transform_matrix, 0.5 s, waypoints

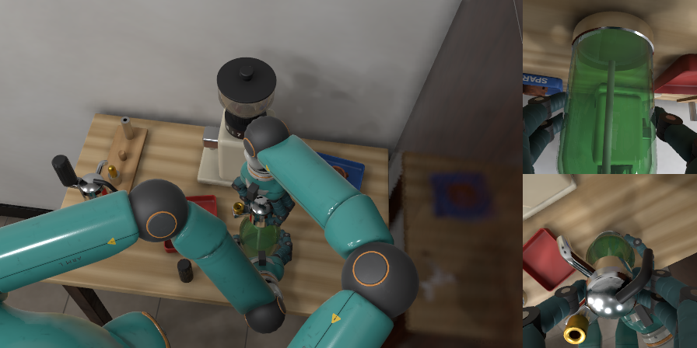R 501 -28 222, 1 0 -100, 1 -100 0, 42, tips 0 -29 145, 12 30 146, -12 30 146. L 497 -32 84, 71 47 -52, -56 83 -1, 80, tips 0 48 145, 12 -49 147, -12 -48 146. Base. Camera 62 -255 1142, 47 25 -85, 53 -85 4
right matrix: 1.000 0.007 0.007 0.501 0.007 -1.000 -0.004 -0.028 0.007 0.004 -1.000 0.222; gripper: 0.042; thumb: 0.000 -0.029 0.145; index: 0.012 0.030 0.146; middle: -0.012 0.030 0.146
left matrix: -0.431 -0.558 0.709 0.497 -0.299 0.830 0.472 -0.032 -0.851 -0.008 -0.525 0.084; gripper: 0.080; thumb: 0.000 0.048 0.145; index: 0.012 -0.049 0.147; middle: -0.012 -0.048 0.146
base: 0.000 0.000 0.000

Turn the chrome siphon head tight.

right matrix: 0.504 -0.864 0.003 0.502 -0.864 -0.504 -0.007 -0.030 0.008 0.001 -1.000 0.222; gripper: 0.028; thumb: 0.000 -0.003 0.135; index: 0.012 0.008 0.140; middle: -0.012 0.009 0.140
left matrix: -0.434 -0.559 0.706 0.496 -0.302 0.829 0.471 -0.032 -0.849 -0.009 -0.528 0.081; gripper: 0.065; thumb: 0.000 0.019 0.141; index: 0.012 -0.026 0.145; middle: -0.012 -0.024 0.144
